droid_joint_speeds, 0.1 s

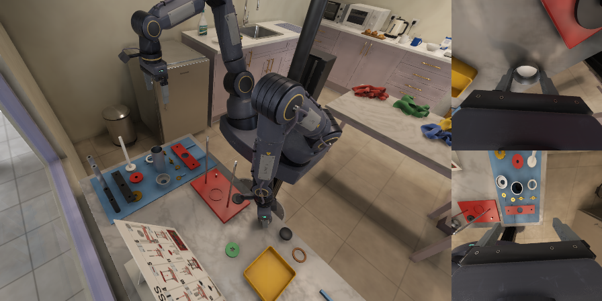R joints 15 7 14 99 -23 75 5, 403 -301 361, 0 0 -100, 0 -100 0, 110. L joints -20 61 -28 129 -49 8 5, 276 228 17, -17 20 -97, -76 -65 0, 55. Torso joints 590. Base. Camera 713 362 762, -53 -48 -70, -73 67 9

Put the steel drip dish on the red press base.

[0.00, 0.00, 0.00, 0.00, 0.00, 0.00, 0.00, 0.00, 0.02, -0.22, 0.06, 0.08, 0.01, 0.16, -0.07, 0.54, 0.000, 0.000, 0.000, 0.00]
